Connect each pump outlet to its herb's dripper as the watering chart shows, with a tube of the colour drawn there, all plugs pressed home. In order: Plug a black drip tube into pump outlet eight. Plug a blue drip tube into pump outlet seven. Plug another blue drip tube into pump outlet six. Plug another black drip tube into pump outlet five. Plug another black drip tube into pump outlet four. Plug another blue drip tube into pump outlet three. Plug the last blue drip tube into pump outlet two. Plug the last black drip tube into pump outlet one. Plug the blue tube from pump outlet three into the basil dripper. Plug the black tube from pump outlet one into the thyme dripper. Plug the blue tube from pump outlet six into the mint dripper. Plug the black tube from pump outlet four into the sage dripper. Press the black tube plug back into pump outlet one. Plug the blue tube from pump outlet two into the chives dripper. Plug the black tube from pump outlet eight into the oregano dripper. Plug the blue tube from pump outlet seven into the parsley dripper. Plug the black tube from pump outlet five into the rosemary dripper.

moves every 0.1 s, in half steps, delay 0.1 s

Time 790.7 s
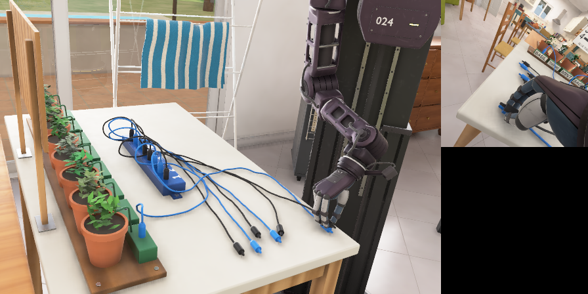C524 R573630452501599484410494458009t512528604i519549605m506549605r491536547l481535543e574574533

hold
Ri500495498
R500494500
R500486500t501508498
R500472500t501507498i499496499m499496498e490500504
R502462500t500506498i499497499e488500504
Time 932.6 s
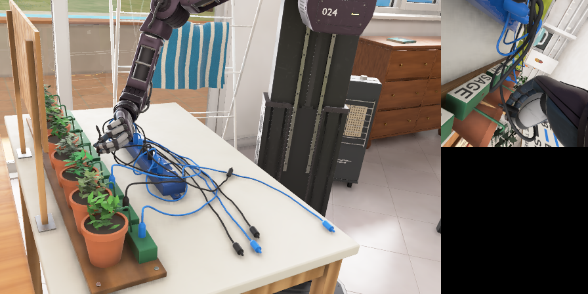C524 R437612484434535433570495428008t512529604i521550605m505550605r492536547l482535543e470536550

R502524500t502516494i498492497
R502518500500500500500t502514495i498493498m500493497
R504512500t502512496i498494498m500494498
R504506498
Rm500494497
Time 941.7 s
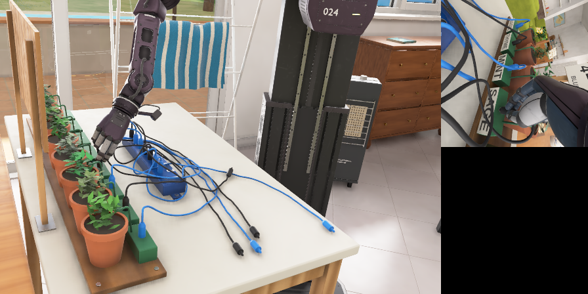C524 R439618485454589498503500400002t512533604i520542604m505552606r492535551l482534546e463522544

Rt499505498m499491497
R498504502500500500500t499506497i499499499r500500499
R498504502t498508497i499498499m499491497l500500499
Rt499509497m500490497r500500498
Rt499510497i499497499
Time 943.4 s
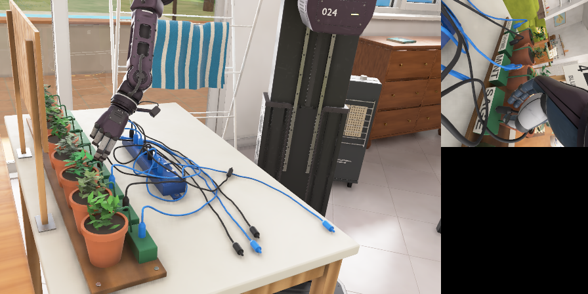C524 R438615484454589498503500400020t513524604i520556606m505557606r492534554l482534546e462519543

Rl500500501
Rt500505500i500493500m500494500r500500501l501499504
R498500500i500494500
R496500500t500505500i500494500m500494500
Rt500501500i500497499m500498499
Rt501510496i499493497m500495497r500500499l500500499
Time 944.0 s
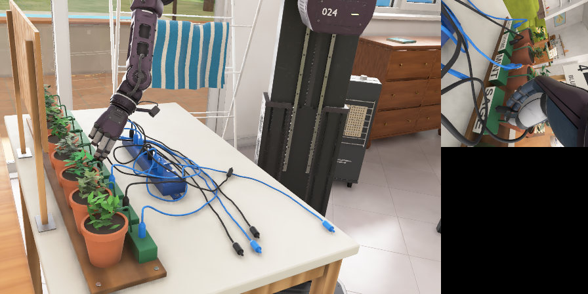C524 R437615484454589498503500400009t513529605i520550606m505550606r492534555l482533550e462519543

R502500500t503521491i498488495m499490495r500500497l500500498
R504500500t502517493i498490496m499492496
R506502502t501509497i499495498m500495498l500500498
R506504502t500501500i499498500m500498499r500500498l500500498
R506510502r500501499
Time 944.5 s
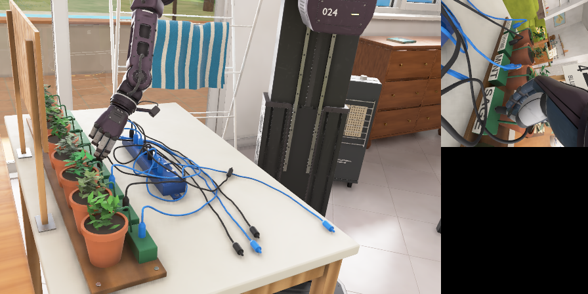C524 R438615484454589498503499400000t514536602i520545604m505547605r492534552l482533548e462519543

R506514504
R504516504
R502516504
R502514502r500500501l500500501
R502512502
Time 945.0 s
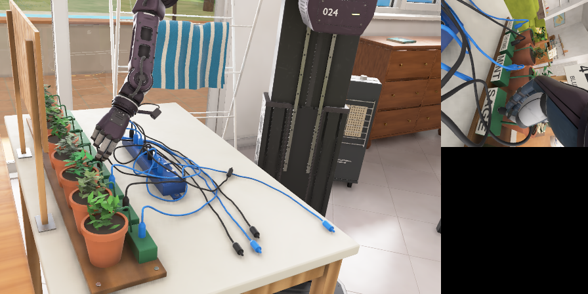C524 R438616485454589498503499400000t513534603i519544605m505550605r492535552l482533547e463521544

R500512500
Rt499503499
R500508502
R498508504
hold
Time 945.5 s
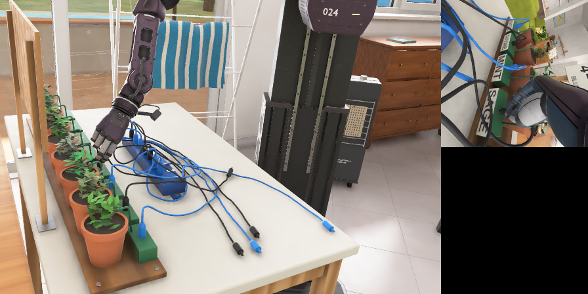C524 R439617484454589498503499400001t514533603i519544604m505549604r492535553l482533548e463522544

hold
R500508504t498503499m501496500
hold
hold
R500500500t499501500m499497499
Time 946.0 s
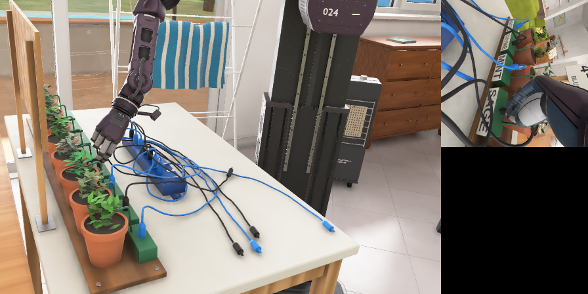C524 R438618484454589498503499400001t514534603i519544605m506551606r492535553l482533548e463522544

R500496500t501500500m499499498
R500496500t500497500i500502500m499501498
Rt500495500i500505500m500503499
R502494500494500500500i500505500
R500490500488500500500t500496500m500502500e506510522
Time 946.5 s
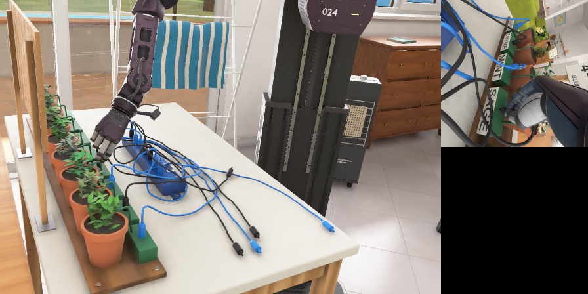C524 R438617484454589498503499400007t514530603i519547604m505553605r492535553l482533548e463521545

R498490502486500500500i500505501m499500500e512516534
R498490504486500500500t499497501i501505501m500501500r500500501l500500501e512518532
R498494504490500500500t499497501r500500502e510514524
Ri501503500l500500501e506508512
R502498498t499498501l500500501
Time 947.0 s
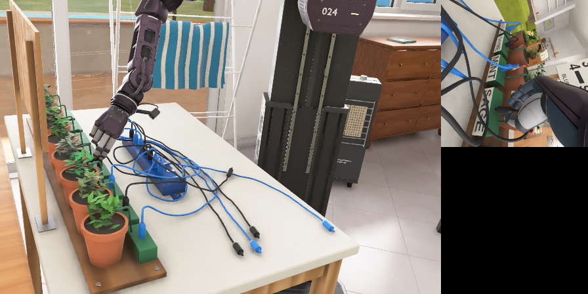C524 R437615485455589489503489401016t514526604i520553605m505555605r492534554l482533549e465524551

Rr500499501
Rl501500501
hold
hold
R500498498502494496500
R500498496502488492500
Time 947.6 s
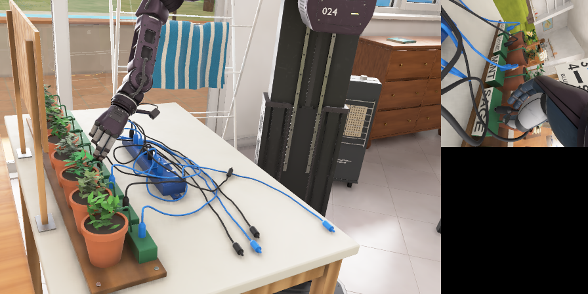C524 R437615485455589489503489401019t513524605i520555605m505555605r492534555l483533550e465524551

R500498498502486490500
R498498500504486492500
R496496500504486492500
R498498500504486492500
R498498500504486490500
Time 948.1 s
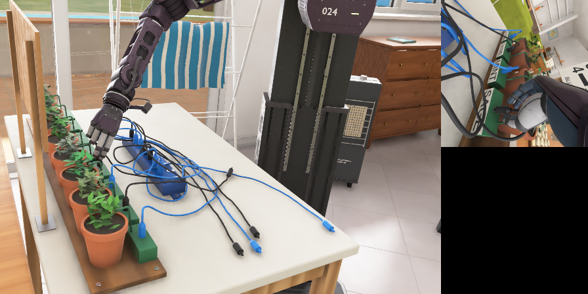C524 R436615485464592486516492402019t513524605i520555605m505555605r492534555l483533550e471532558

R498498498504484490500
R498498498504484490500e516532494
R500498498504486492500
R502498500502492494500
hold
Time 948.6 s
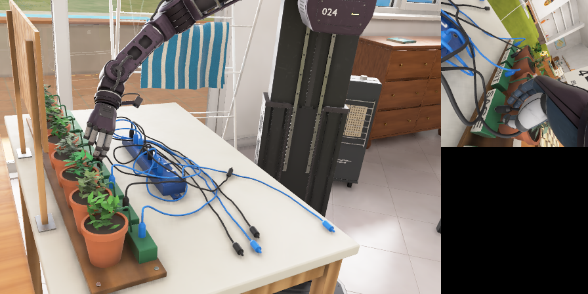C524 R436615485473595486526493404019t513524605i520555605m505555605r492534555l483533550e474538557

hold
hold
Rt500506500i500496500m500495500
R502500498
Rt500506500i500495500m500495500
Ri500495500m500496500
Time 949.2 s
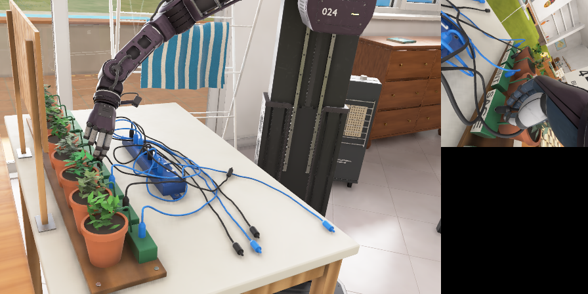C524 R436615485474595485527493404009t513529605i520551605m505550605r492534555l483533550e474539557

Rt500508498i499497499m500497499
Rr500500499l500500499
Rt501509497i499496498m500497498r500500498l500500498
Rt501506498i499494499
R504500498m500498500r500500498
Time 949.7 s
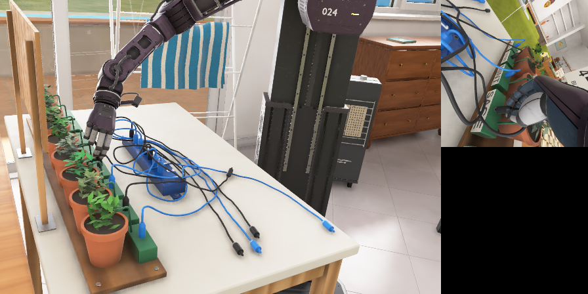C524 R436615485474595485527493404003t513533604i520551605m505547604r492534554l482533548e474539557

R506500498t501506498i499495499l500501499
R508502500r500501498l500501499
R508504500
R508506500l500500499
R508508502
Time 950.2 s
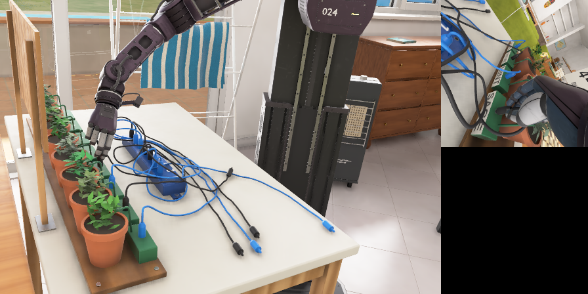C524 R437615484474595485527492404002t512533604i520550606m505546604r492534551l482534547e474539557

R506512502
R502516502
R502518504i499494498r499500499
R502518504
R504518502
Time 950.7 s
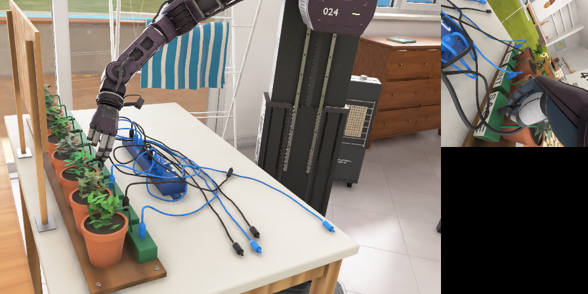C524 R438616485473595485527492404002t512535603i520552606m505546604r491534551l482534546e475540557

R502518498m500498499
Rm500499500
R500516500r500500501
R500516502
hold
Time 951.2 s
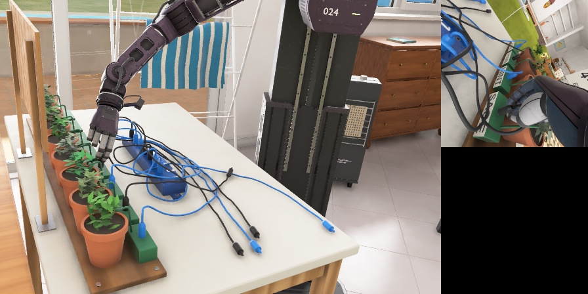C524 R438616484473595484527492404002t511534603i520551606m505546604r491534551l482534546e475540556

hold
R498516504
R498516506
R496516506
R496516506
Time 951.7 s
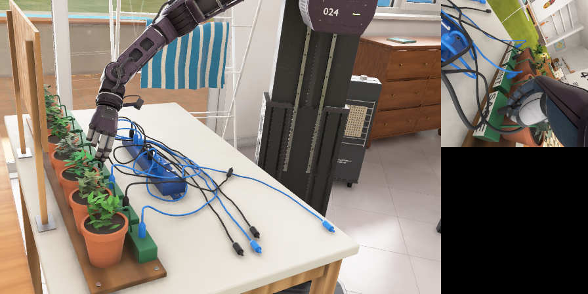C524 R437616484473595484527492404002t511535603i520552606m505546605r491534551l482534546e475540556

R498516506
Rt502506498m500498499
Rt502508498i499492498
Rt502509497m500497498r500501499
Rt502510497i498490497l500500499
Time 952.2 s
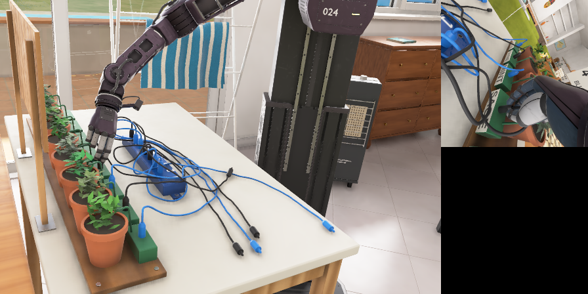C524 R437617485474595485527492404002t511535603i521552606m504546604r491534551l482534546e475541556

R502510500m500496498r500501498
Rt503511496i497489496r500500498l500501498
Rt503510496r500501498
Rt503508497i498490497m501497499r500501498l501501498
R502506500t501504499i499495499m500498500r500500499l501500500
R502504500t500500501i500500501m499500500r500499501l500499501
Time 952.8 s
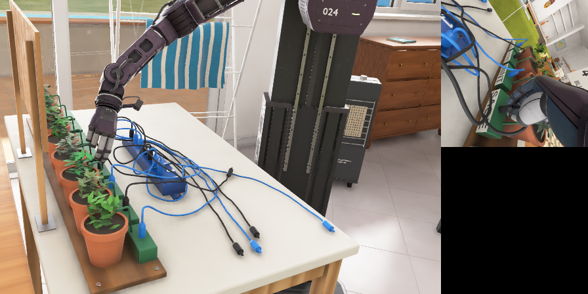C524 R437617485473595485527492404001t511535603i521552606m505546604r492536548l482535544e475541556

R502500500t500498500i500502500m500502500
R502498498t500496500i500504500m500505500r500500501
R506492500t501492500i499505499m501507500r500500502l500500501
R518484502t501491501i499503499m501509501r500499504l501499503
R536470506500496500500i499499499m501506501
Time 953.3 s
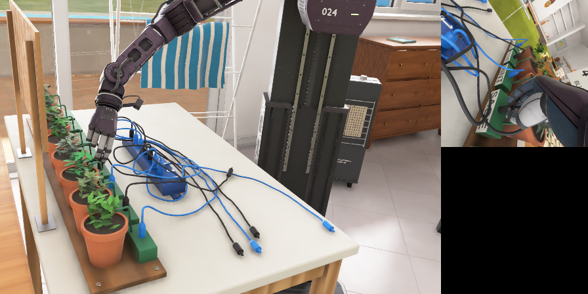C524 R438616486474595485527493404015t512528604i520558606m505553605r492535551l482533546e474539558

R552454510498492496500m501502500r500499504l501499503
R558434506496482490500t501498500m500499500r500500502
R554418496494474486500i500499500m500499500r500500502
R552416488494466484500i500499500l500500501e500478522
R558428486494462484500e508500514
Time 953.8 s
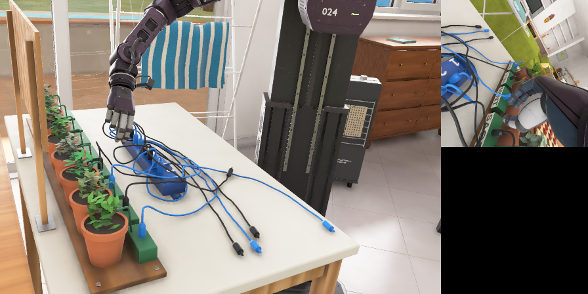C524 R451599486484596479542487410019t513524604i520555605m505555605r492534555l482532549e472528567

R566450487496462486500e510514506
R572474489498460488500
R576496493502460490500
R576510495506460490500
R576520499510460494500
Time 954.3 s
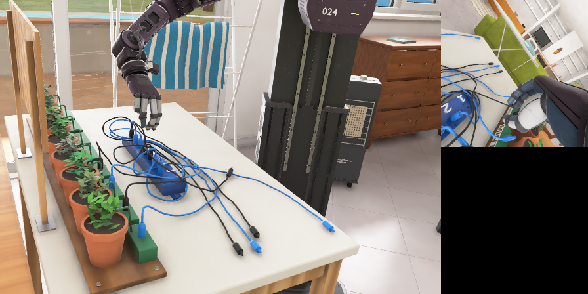C524 R469594484502597477568482429019t513524604i520555605m505555605r492534555l482532550e472529565

R576524505514462496500
R582528511516462498500
R588530515518464498500
R594536523520466498500
R600538529520470498500
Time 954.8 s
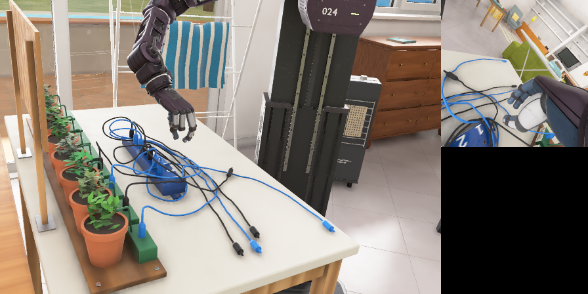C524 R488601487509599490586488450019t513524604i520555605m505555605r492534555l482532550e469528558

R602544537518474500500
R598552541516478500500
R584558539514482498500
R568560535510486498500
R546554528506492500500
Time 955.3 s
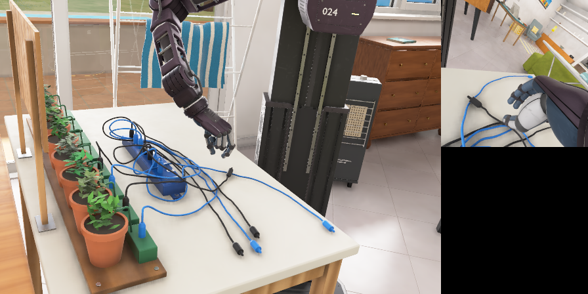C524 R512615497510599507594493468019t513524604i520555605m505555605r492534555l482532550e470535550

R528544522504496500500
R514530514
R506514506
hold
hold
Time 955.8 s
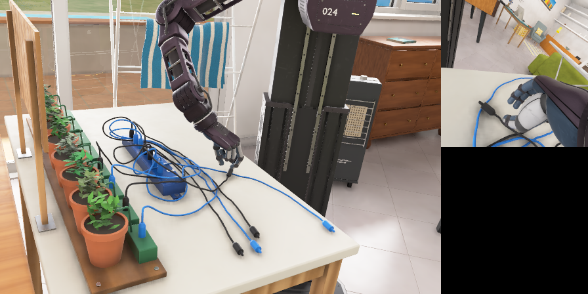C524 R515622501510599509595494469019t513524604i520555605m505555605r492534555l482532550e473540551

R506506512508498498500
R510516524518496494500
R512526530524494492500
R512530528524494494500
R510532518518494496500
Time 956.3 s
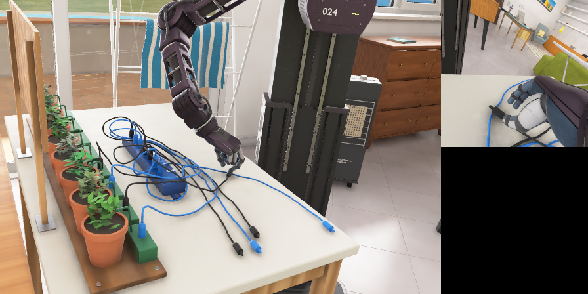C524 R517626506513596523596494472019t513524604i520555605m505555605r492534555l482532550e475544549

R504530508
R502524502
R502516500502500500500
hold
hold
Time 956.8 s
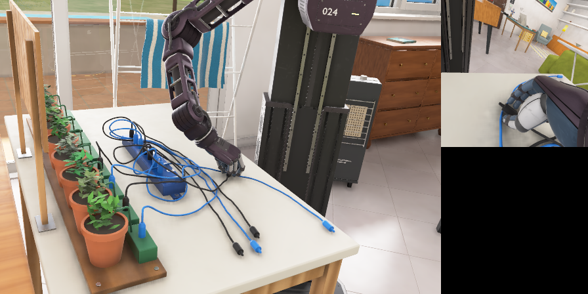C524 R518632508514595528596494473019t513524604i520555605m505555605r492534555l482532550e478548547

hold
hold
R500502500
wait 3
Rt500504499i500498499m500498499
Rt502518494i499491497m500492497r500500499l500501499
Rt500504499i500498499m500498499r499500500l500500501
